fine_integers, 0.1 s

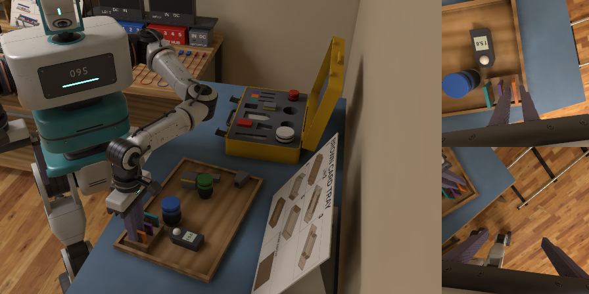R 372 -236 219, 0 0 -100, 0 -100 0, 128. L 498 2 58, 0 0 -100, 61 -80 0, 21. Base. Camera 1299 -187 934, -70 38 -60, 48 88 0
37189,-23638,21859,-31404,25,-2,12800,49778,235,5830,29757,10055,-9,2111,0,0,0

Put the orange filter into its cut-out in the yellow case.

37187,-23628,21863,-31406,23,-2,12800,49778,235,5830,29757,10055,-9,11,1,8,0
